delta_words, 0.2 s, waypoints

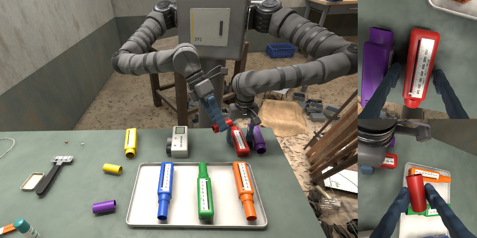R 116 437 531, 43 80 -42, 18 -53 -83, 27. L 215 579 619, 0 100 0, -100 0 -3, 65. Camera 609, -3 60 80, 100 6 0

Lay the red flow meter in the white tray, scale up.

R right 0 close 13 L down 6 tipaway 0
